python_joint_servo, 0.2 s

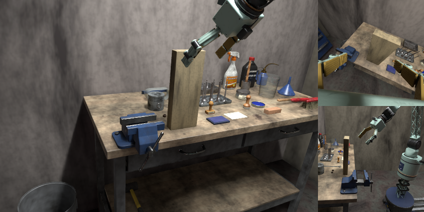R joints -25 17 118 119 -10 64, 793 291 349, 64 12 -76, 27 -96 8, 176. Torso joints 174. Camera 46 811 511, 84 -40 -37, -41 -91 5
arm.servo_j([-0.429, 0.305, 2.055, 2.084, -0.182, 1.116])
arm.gripper.move(0.176)
torso.move(0.174)

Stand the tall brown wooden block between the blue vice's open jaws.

arm.servo_j([-0.419, 0.371, 1.986, 2.187, -0.256, 1.144])
